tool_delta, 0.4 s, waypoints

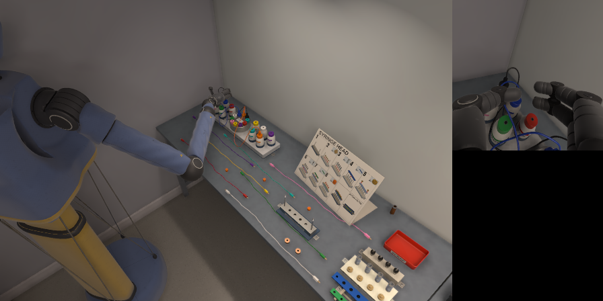R -148 1183 1735, 27 34 90, 93 -32 -16, 20, tips 0 -22 159, 15 20 160, -15 20 160. Base. Camera 1402, -7 70 71, 99 10 0

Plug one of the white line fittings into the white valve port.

R479509422515477448499t500500500i500500500m500499500 B500500500
